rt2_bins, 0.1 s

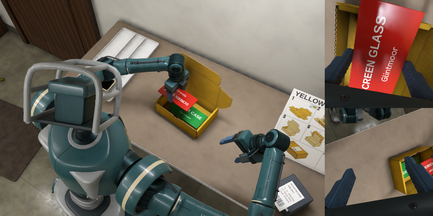R 379 -310 245, -20 56 -80, -1 82 57, 80. L 512 61 116, 0 -1 -100, 100 1 0, 80. Base. Camera -147 -510 1366, 38 38 -84, 67 -74 -4

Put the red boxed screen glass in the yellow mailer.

0 128 128 128 128 128 128 70 128 116 124 128 128 128 93 128 128 128
